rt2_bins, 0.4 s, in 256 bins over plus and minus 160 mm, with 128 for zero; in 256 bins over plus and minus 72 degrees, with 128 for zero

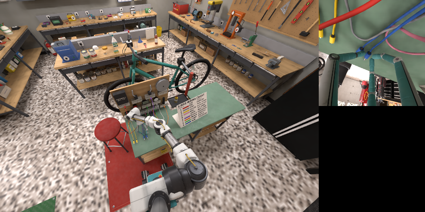R 492 -17 28, -54 -19 -82, 20 -97 10, 15, tips 0 -28 199, 6 3 200, -6 4 200. Base. Camera 14 -25 1165, 57 -17 -80, -30 -95 -1

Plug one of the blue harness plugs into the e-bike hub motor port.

0 124 127 121 128 128 128 233 128 128 128 128 128 128 128 128 128 128 128 128
